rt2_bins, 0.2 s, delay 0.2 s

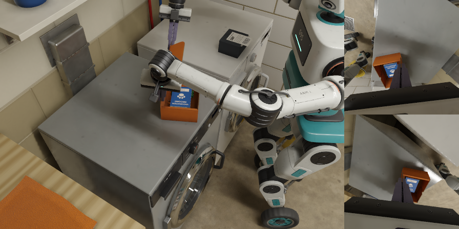R 616 -144 176, 11 37 -92, -99 3 -11, 2. L 626 159 176, 9 -38 -92, 99 -3 11, 2. Base. Camera 513 921 962, 6 -65 -75, -100 -8 -1

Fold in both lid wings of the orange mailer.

0 117 131 126 135 124 76 254 116 125 126 120 125 182 254 128 128 128
